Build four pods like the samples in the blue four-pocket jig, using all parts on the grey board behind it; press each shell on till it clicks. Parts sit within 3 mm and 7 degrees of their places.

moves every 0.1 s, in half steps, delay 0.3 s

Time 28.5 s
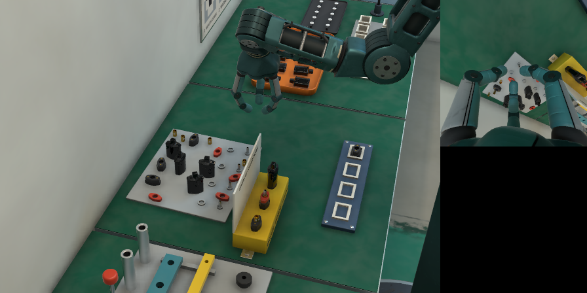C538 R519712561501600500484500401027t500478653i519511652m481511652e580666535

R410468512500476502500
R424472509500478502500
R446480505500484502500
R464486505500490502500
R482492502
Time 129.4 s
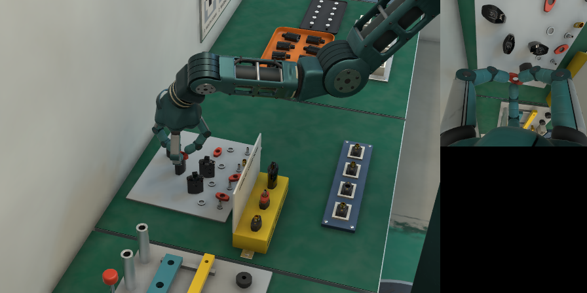C538 R484723531499600499576500436018t500483636i515509637m486508637e565672527

R598504547500536498500
R599504543500538498500
R602504538501538498500
R604506536501538498500
R603508532500538498500
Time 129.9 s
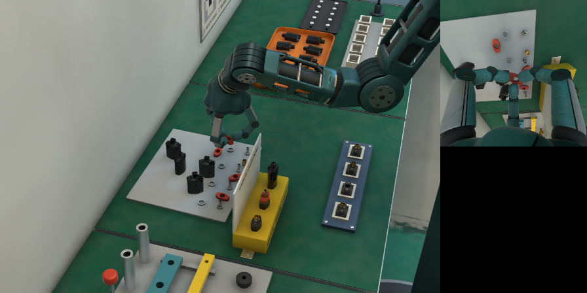C538 R507723543499600499554500416018t500483636i515509637m486508637e581681530

R604508528500538498500
R607508523500536498500
R606508519500536498500
R607510514501536498500
R606512511501536498500
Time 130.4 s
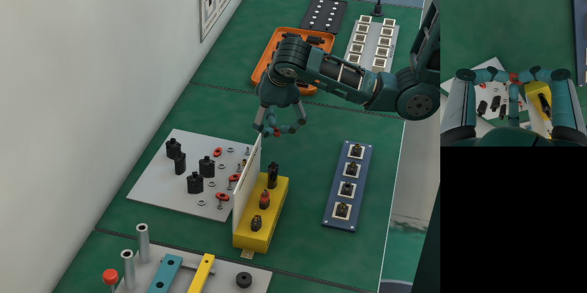C538 R534725552499600499522499403018t500483636i515509637m486508637e602686532

R607514506500534498500
R602516503500534500500i496497497
R591520500500530498500
R574522500500524498500
R549524498500514498500
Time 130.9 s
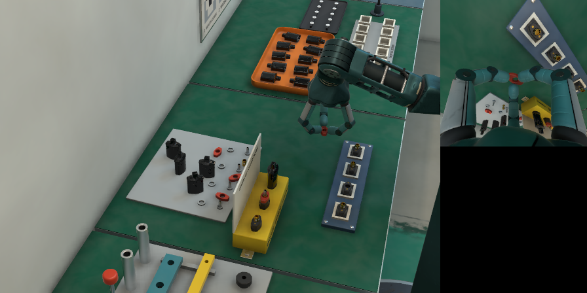C538 R563728555499600499490499401018t500483636i515509637m486508637e625687530

R526524498500508498500i496497497
R510514500i496497497
Ri496497497
R500500500i496497497
Ri496497497
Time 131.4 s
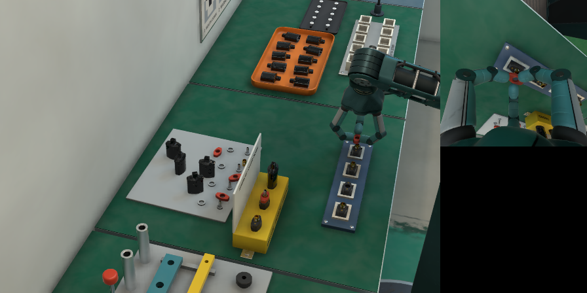C538 R580734555499600498471498404018t500483636i515509637m486508637e640683526

Ri496497497
Ri496497497
Ri496497497
Ri496497497
Ri496497497
Ri496497497
Ri496497497
R502502500502502500500i496497497
R501506498504504499500i496497497
R501508498i496497497
R500510498i496497497
